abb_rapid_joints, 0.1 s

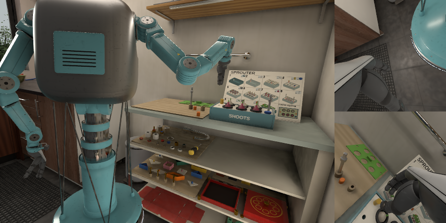R joints -34 30 89 109 69 -89 -22, 136 -654 951, 0 -1 -100, 90 -44 0, 27, tips 15 26 124, 24 68 126, 7 68 125. L joints -17 27 -38 59 -10 -26 49, 28 340 444, -54 17 -83, -84 -1 54, 96, tips 15 12 123, 21 -106 124, 4 -106 125. Torso joints 293. Base. Camera -840 -263 1007, 97 -10 -23, -9 -100 4
T_ROB_R: MoveAbsJ [-34.4,29.9,89.0,108.9,69.2,-88.7,-21.6], vmax, fine, tool0;
T_ROB_R: g_MoveTo 26.7;
T_ROB_R: Set_thumb [14.7,26.1,124.1];
T_ROB_R: Set_index [24.0,67.6,125.7];
T_ROB_R: Set_middle [6.6,68.0,125.4];
T_ROB_L: MoveAbsJ [-16.8,27.4,-37.5,58.6,-10.2,-25.6,49.2], vmax, fine, tool0;
T_ROB_L: g_MoveTo 96.0;
T_ROB_L: Set_thumb [15.2,12.0,123.1];
T_ROB_L: Set_index [21.2,-105.7,124.2];
T_ROB_L: Set_middle [4.1,-106.2,125.3];
Set_torso [292.6];
Set_base [0.0,0.0,0.0];

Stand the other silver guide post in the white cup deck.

T_ROB_R: MoveAbsJ [-33.1,29.8,84.3,115.4,72.3,-89.9,-21.7], vmax, fine, tool0;
T_ROB_R: g_MoveTo 26.9;
T_ROB_R: Set_thumb [14.8,25.9,124.2];
T_ROB_R: Set_index [24.0,67.7,125.7];
T_ROB_R: Set_middle [6.6,68.1,125.4];
Set_base [-0.1,-0.1,0.0];
